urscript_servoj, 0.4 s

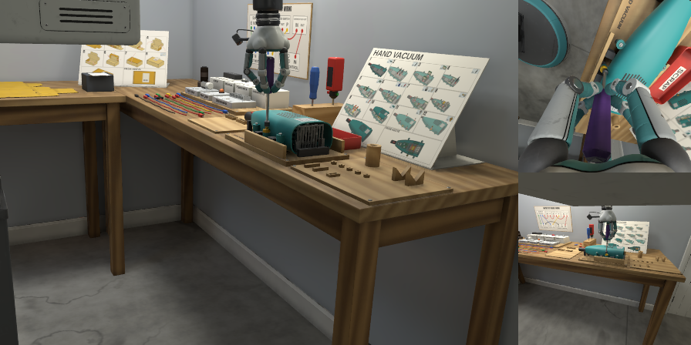R joints -28 47 89 -5 44 59, 596 269 1021, 4 -4 -100, 88 -47 5, 19, tips 0 -19 146, 14 -6 144, 8 14 144, -13 13 145, -20 -5 146. Torso joints 856. Base. Camera -69 -916 1179, 46 84 -27, 88 -47 4
servoj([-0.4857, 0.8160, 1.5520, -0.0787, 0.7616, 1.0343])
rq_move(224)
set_thumb([0.000, -0.019, 0.146])
set_index([0.014, -0.006, 0.144])
set_middle([0.008, 0.014, 0.144])
set_ring([-0.013, 0.013, 0.145])
set_little([-0.020, -0.005, 0.146])
set_torso([0.856])
set_base([0.000, 0.000, 0.0000])

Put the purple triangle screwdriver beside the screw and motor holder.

servoj([-0.4859, 0.8075, 1.5621, -0.0847, 0.7506, 0.9578])
rq_move(248)
set_thumb([0.001, 0.001, 0.133])
set_index([-0.009, 0.001, 0.127])
set_middle([0.000, 0.003, 0.137])
set_ring([-0.004, -0.003, 0.135])
set_little([0.009, -0.011, 0.130])
set_base([0.000, 0.000, -0.0001])
